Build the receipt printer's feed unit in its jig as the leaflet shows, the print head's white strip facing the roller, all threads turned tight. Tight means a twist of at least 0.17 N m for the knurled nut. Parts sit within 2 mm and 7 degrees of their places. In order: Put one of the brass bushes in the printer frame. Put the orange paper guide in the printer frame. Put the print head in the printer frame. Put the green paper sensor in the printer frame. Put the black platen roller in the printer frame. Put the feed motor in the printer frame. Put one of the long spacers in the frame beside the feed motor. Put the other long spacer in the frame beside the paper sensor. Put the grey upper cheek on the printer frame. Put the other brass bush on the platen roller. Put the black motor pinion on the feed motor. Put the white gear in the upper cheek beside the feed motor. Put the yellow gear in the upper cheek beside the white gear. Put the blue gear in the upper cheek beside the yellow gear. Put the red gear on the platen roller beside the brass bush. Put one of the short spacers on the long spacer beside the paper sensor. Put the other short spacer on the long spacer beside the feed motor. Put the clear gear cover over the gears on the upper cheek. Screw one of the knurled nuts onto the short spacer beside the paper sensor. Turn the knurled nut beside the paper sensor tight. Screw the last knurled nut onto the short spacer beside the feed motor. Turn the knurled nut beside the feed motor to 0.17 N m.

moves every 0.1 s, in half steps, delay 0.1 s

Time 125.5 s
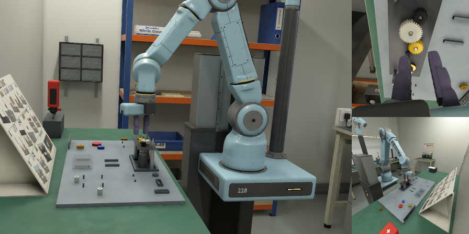C510 R478566549501600500415501448021e531455563

R434494565500518500500
R426520574500520500500
R425540575500520500500
R427552575500520500500
R429556571501518502500
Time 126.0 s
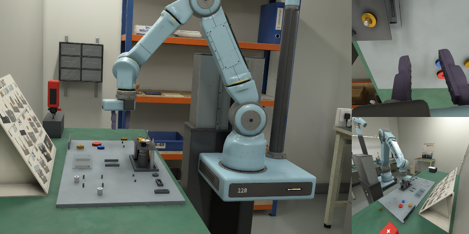C510 R461569567501600500407501463033e520459568

R429556571501518502500
R433556566500518500500
R445552556500516500500
R464548535501510502500
R483536514
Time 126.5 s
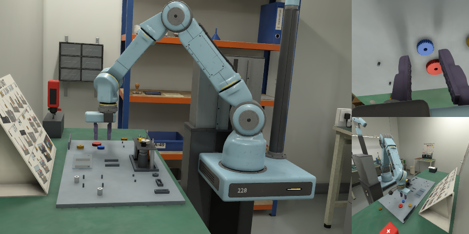C510 R444584585501600500403502478033e500472575

R495518504
hold
hold
hold
R499508498
R499516498
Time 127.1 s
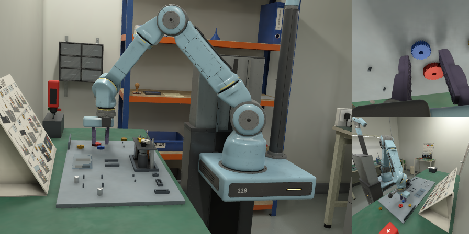C510 R443587586501600501402501478033e497476576

R500516500
R500510500
R499508498
R497508500
R497506500
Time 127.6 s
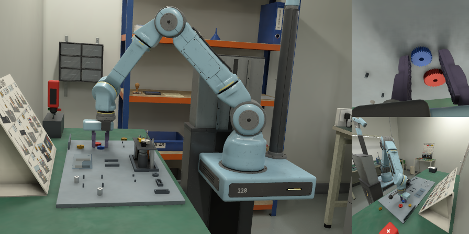C510 R443590585501600501402501478033e495477577

R500502500
hold
R500500500500502500481
hold
hold
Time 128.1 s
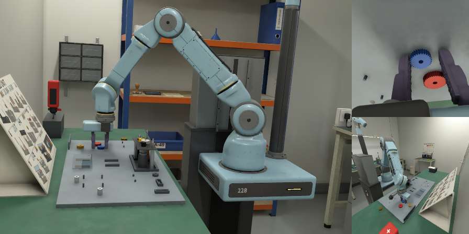C510 R442591585501600501402501479032e495478577

hold
hold
hold
R500500500500500500490
hold
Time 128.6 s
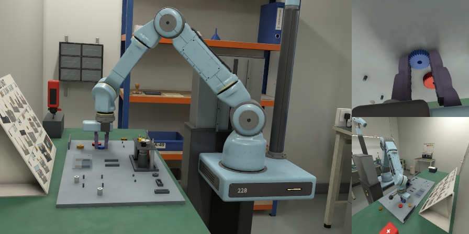C510 R442591585501600501402501479022e494478577

hold
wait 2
R503480497
R509460492
R528446477
R549444459
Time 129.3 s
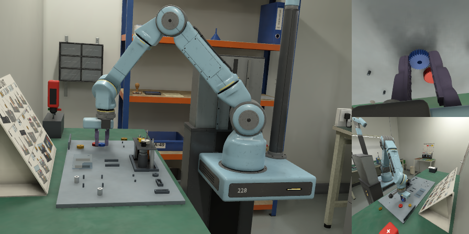C510 R443587585500600501402501479022e497475576

R563440448
R569440443
R573440440
R574442439
R576446438
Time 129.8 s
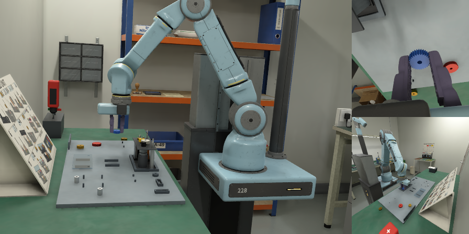C510 R459571571500600501402500479022e516462568

R576458438
R571482439
R567506442
R545524463
R522528482
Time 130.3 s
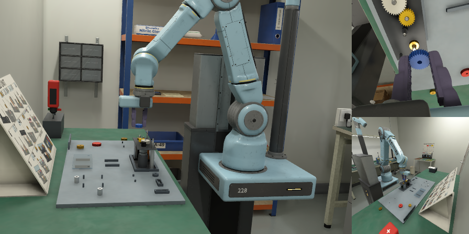C510 R479563554500600501402500479022e535454563

R508520494
R502508499500498500500
R500500500
hold
hold
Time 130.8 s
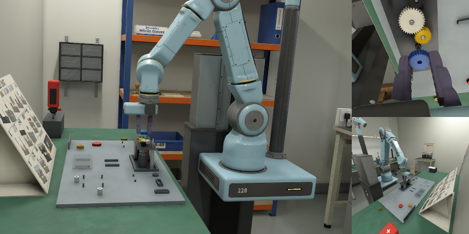C510 R482567552501600501402501478022e534454562

hold
R500502500
R500508500
R500512500
R500512500
R501510502
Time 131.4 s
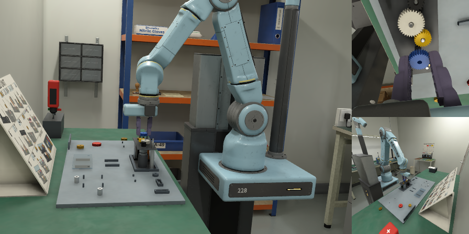C510 R482569552501600501402501478022e533455562

R500510500
R500508500
R500510500
R500510500
R500508500
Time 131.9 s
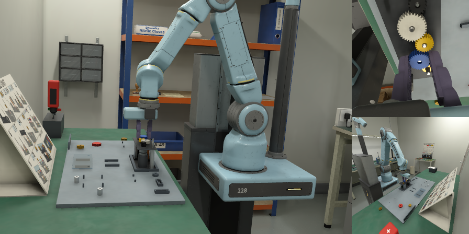C510 R482572552501600501402501478022e530455561

R500506500
hold
hold
R500500500
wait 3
R500500500500500500510
R500500500500500500505
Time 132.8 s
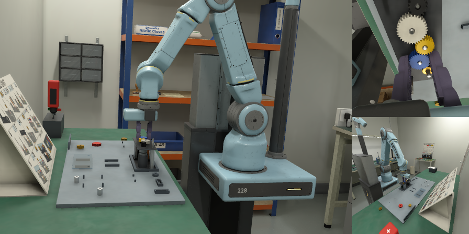C510 R482572552500600501402501478022e530456561

hold
hold
hold
R500498500
R501488502
R500464503
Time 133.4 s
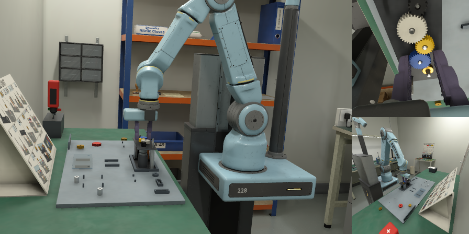C510 R482572552501600501402501478027e530456561

R489450512
R466454534
R442474556500500500514
R426504571
R418530580
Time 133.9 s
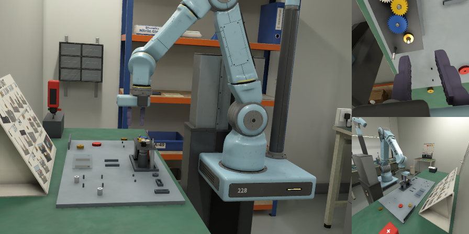C510 R473563561500600501402500478033e533454564

R415544583
R415550583500502500500
R415554583
R417554581
R418552580
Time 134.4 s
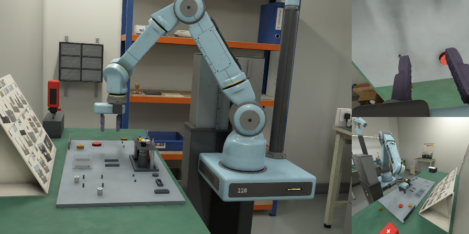C510 R451575583501600501402501479041e510465572

R429550569
R456548544
R480538519
R491520505
R497506500498500501500
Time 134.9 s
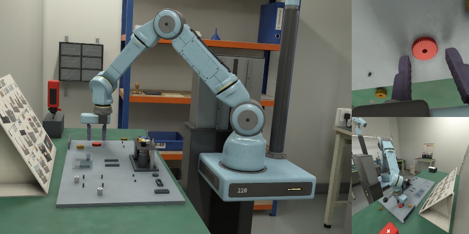C510 R438587596501600501402501479041e494478581

hold
hold
R502508499
R502514499
R500514500
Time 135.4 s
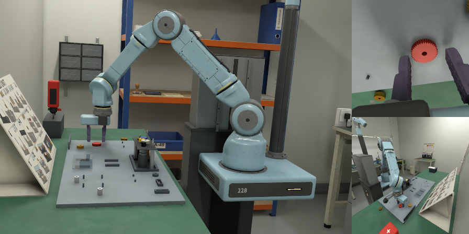C510 R438588596501600500402501479041e494479581

R499510498
R497510500
R497510500
hold
hold
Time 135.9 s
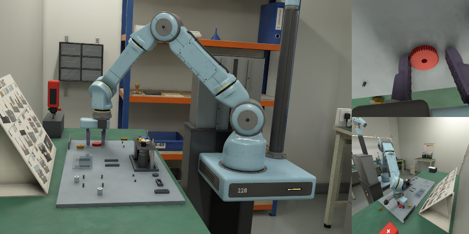C510 R437591596501600500402501479041e492481582

R500500500500500500481
hold
hold
hold
hold
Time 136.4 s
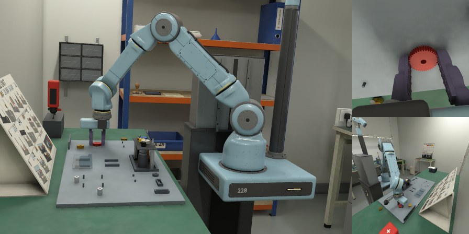C510 R437591596501600500402501479031e492481582

hold
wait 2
R500476500
R503452497
R520442483
R539444465
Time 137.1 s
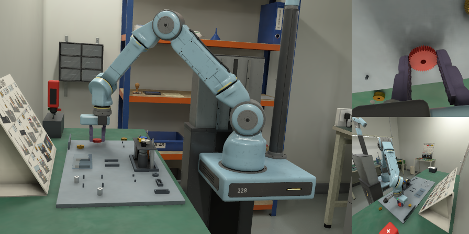C510 R438586596500600500402501479030e495478581

R558444447
R573446435
R582448427
R584450426
R582450427
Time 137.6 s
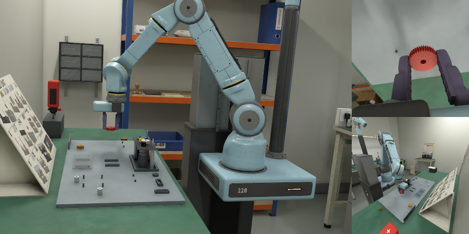C510 R454571582500600500402500479030e512464572

R581450428
R579452432
R573464437
R556496451
R533528470
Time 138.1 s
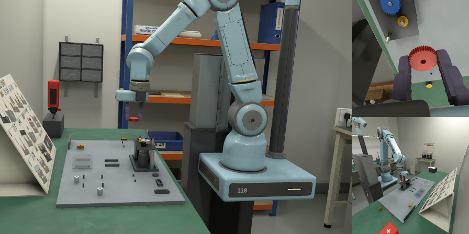C510 R475559563500600500402500479030e536453566

R514544486
R506544495500498500500
R500528500
R500510500
R500500500
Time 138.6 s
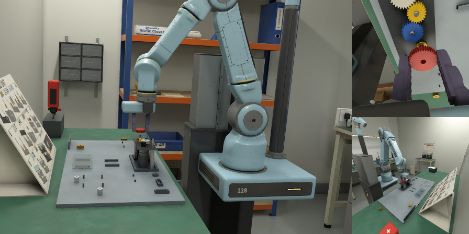C510 R479568559501600500402501478030e532455564

hold
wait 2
R500502500
R500508500
R500512500
R500512500500502500500
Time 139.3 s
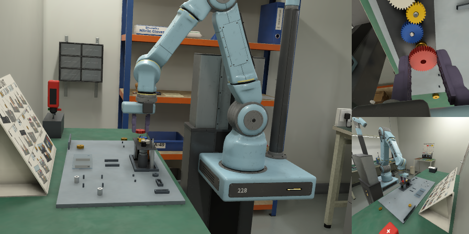C510 R479568559500600500402500478030e532455564

R500510500
R500508500
R500508500
R500510500
R500510500
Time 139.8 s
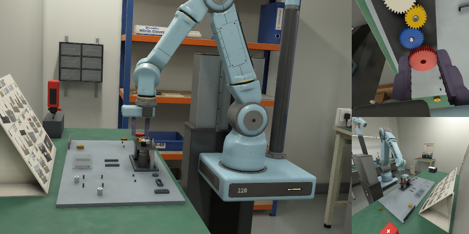C510 R479571559500600500402500479030e530456563

R500508500
R500504500
hold
hold
R500502500500500500510
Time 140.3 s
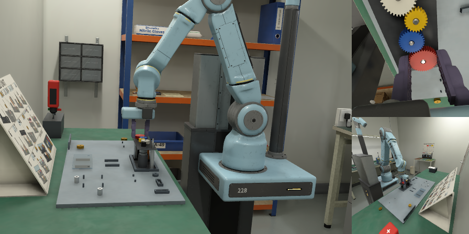C510 R479572559500600500402500479030e528456563

R500502500500500500505
hold
hold
hold
R500496500
R501480502
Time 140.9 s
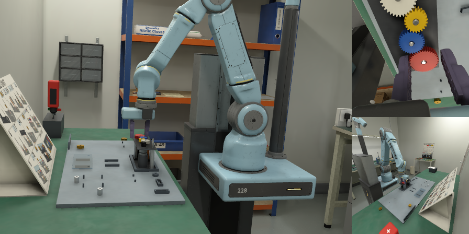C510 R479573559500600500402500479035e528456563

R501458502
R495450491
R484456474
R467474447500500500487
R451496419
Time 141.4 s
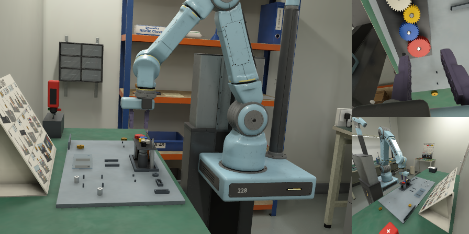C510 R478563556500600500402500479035e535454563

R439518400
R435534396
R435540396
R438542396500500500500
R438542396
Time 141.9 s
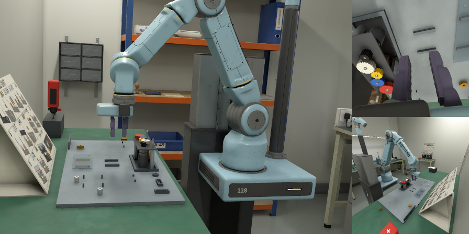C510 R462568531500600501402500479022e519462551

R436542397e433560444
R437542402
R438542403
R451540421
R471540452
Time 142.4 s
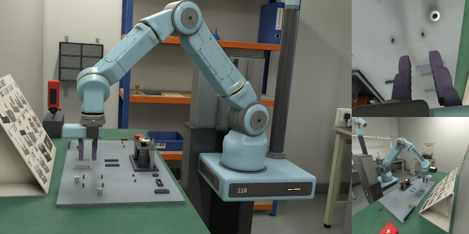C510 R445579504500600501402501479022e501478535

R486532480
R495518494
hold
hold
R498510501
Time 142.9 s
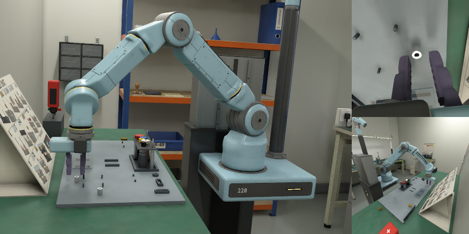C510 R441586497500600501402500479022e497485530

R498518501
R500518500
R500512500
R498510501
R497508500
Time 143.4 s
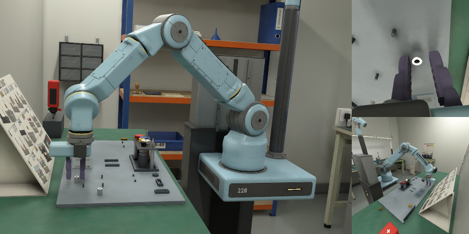C510 R441589497500600501402500479022e496487530

R497504500
R500502500
hold
R500500500500500500484
hold
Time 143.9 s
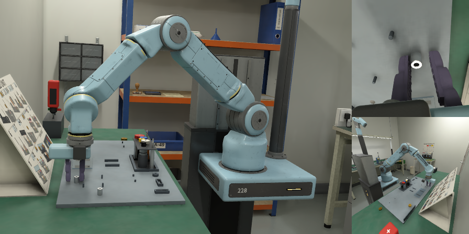C510 R440590497500600501402500479022e495488530

hold
hold
hold
hold
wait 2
R505478506500502500500
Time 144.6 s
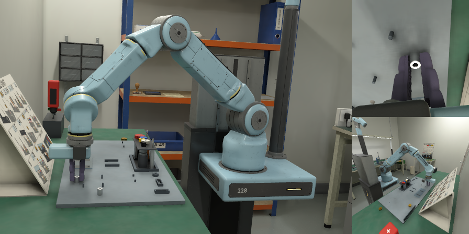C510 R440590497500600501402500479012e495488530

R511454517500506500500
R528442547500514500500
R547446576500522500500
R558452592500528500500
R563456596500530497500
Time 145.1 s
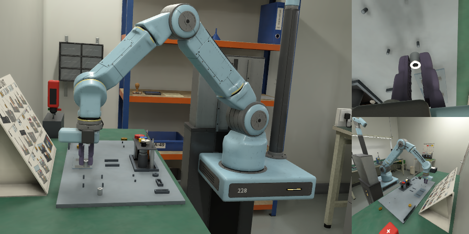C510 R446579507500600501401500489012e503477536

R564458600500530497500
R564456600502530499500
R563458598502530499500
R563460598502530499500
R563462601500530500500
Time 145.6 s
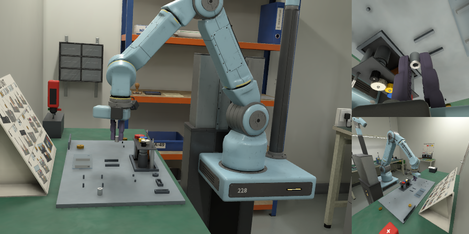C510 R463568533500600500401500517012e521461550

R566466602500530500500
R560476595500530497500
R552488582500526497500
R537506558502518499500
R521518532500508500500
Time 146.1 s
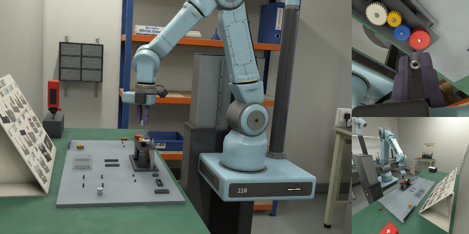C510 R480560558501600500410501543012e539453562

R506516511
R501506504
hold
hold
R499502498500502500500
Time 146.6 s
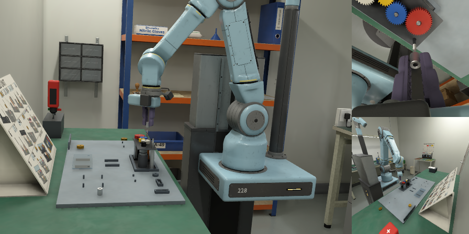C510 R483563562501600500411501546012e539453563

R499504498
R500508500
R500512500
R500512500
R500510500
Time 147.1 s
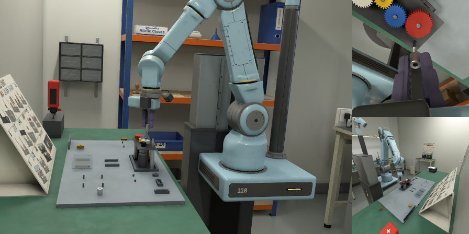C510 R483565562501600500412501547012e537453563

R500508500
R500510500
R500510500
R500510500
R500512500
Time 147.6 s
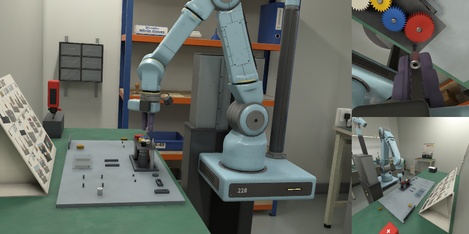C510 R483567562501600500411501546012e535454562

R500512500
R500512500
R500510500
R500510500
R500512500
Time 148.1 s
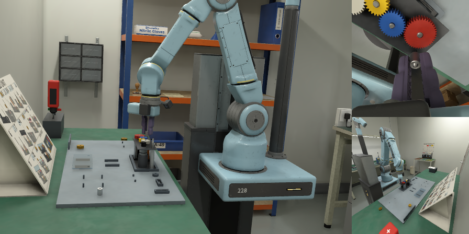C510 R483571562501600500411501546012e533455562

R500512500
R500508500
R500506500
R500504500
hold
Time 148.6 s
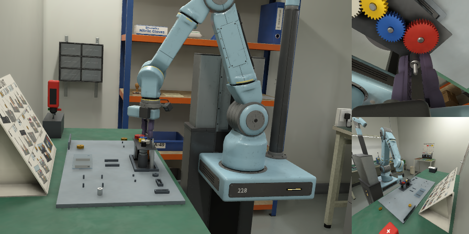C510 R483573562501600500411501546012e530456561

hold
R500500500
hold
hold
hold
R500500500500500500510
R500500500500500500505
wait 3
